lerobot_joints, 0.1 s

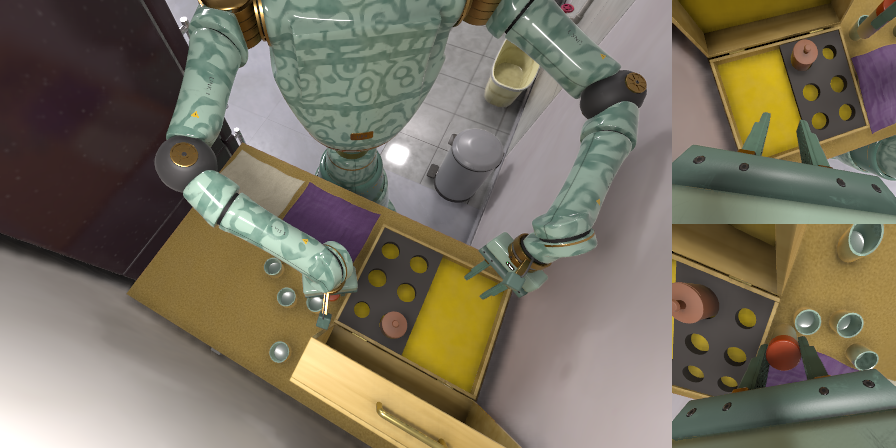R joints 88 21 -111 77 -115 77 -143, 521 -124 124, 5 0 -100, 0 -100 0, 39. L joints 76 43 -81 85 108 -75 -5, 556 192 200, 18 -36 -91, -90 -44 -1, 38. Torso joints 410. Base. Camera 656 -112 880, -38 2 -93, 12 99 -2
{"right_j1.pos": 87.9, "right_j2.pos": 21.4, "right_j3.pos": -110.7, "right_j4.pos": 77.3, "right_j5.pos": -114.8, "right_j6.pos": 76.6, "right_j7.pos": -143.3, "right_grip.pos": 36, "left_j1.pos": 76.5, "left_j2.pos": 43.1, "left_j3.pos": -81.2, "left_j4.pos": 84.6, "left_j5.pos": 108.4, "left_j6.pos": -74.8, "left_j7.pos": -5.1, "left_grip.pos": 35, "t1.pos": 409.7, "forward.pos": 0.0, "left.pos": 0.0, "turn_left.pos": 0.0}

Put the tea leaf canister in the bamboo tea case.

{"right_j1.pos": 86.2, "right_j2.pos": 11.2, "right_j3.pos": -109.6, "right_j4.pos": 64.0, "right_j5.pos": -112.2, "right_j6.pos": 77.7, "right_j7.pos": -147.3, "right_grip.pos": 28, "left_j1.pos": 76.4, "left_j2.pos": 43.1, "left_j3.pos": -81.2, "left_j4.pos": 84.6, "left_j5.pos": 108.4, "left_j6.pos": -74.8, "left_j7.pos": -5.1, "left_grip.pos": 35, "t1.pos": 409.7, "forward.pos": 0.0, "left.pos": 0.0, "turn_left.pos": 0.0}
